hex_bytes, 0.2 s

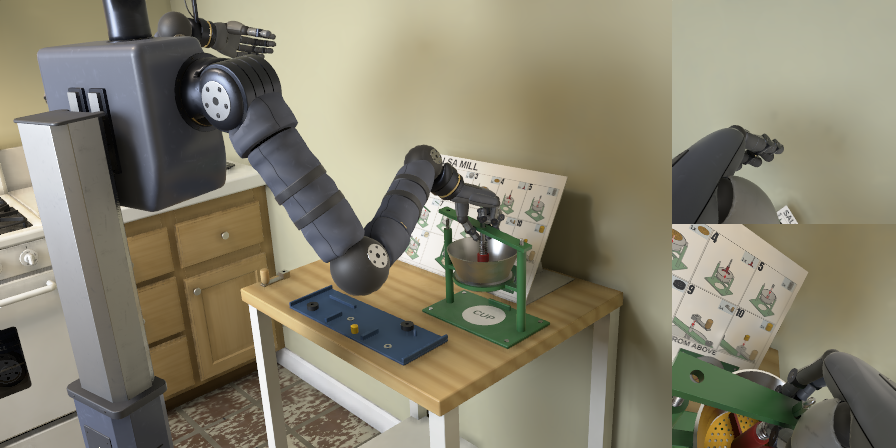R 261 497 1296, 14 99 7, 94 -16 31, 7, tips 17 36 122, 24 58 125, 6 60 124, -10 43 56, -22 42 51. L -166 82 1612, 98 19 0, 3 -16 -99, 96, tips 15 12 123, 21 -106 124, 4 -106 125, -13 -107 122, -28 -104 102. Base. Camera 693, -3 33 94, 100 8 0

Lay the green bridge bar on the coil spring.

800800800800800800B7B7FB75281480689B80180289A8098037F58298027EC826800800800800800800000800800800800800800800800800800800800800800800800800800
